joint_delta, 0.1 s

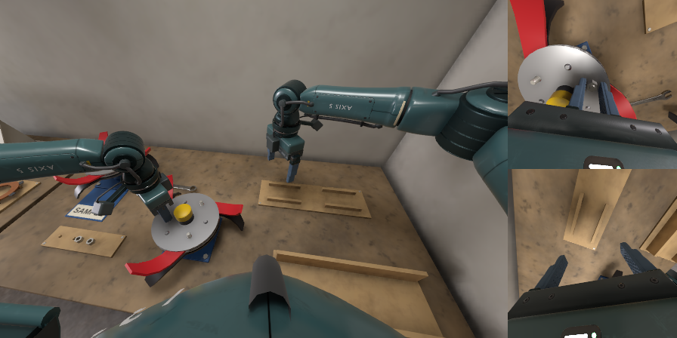R joints 98 18 -100 80 -81 83 -58, 511 -51 166, 0 1 -100, -87 -49 0, 98. L joints 99 66 -110 126 -94 79 21, 360 261 117, 0 1 -100, 63 77 1, 24. Torso joints 444. Base. Camera 112 5 527, 73 4 -69, 6 -100 0

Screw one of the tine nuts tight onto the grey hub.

R501500501500501501500500 L511497491498507499790500 T498
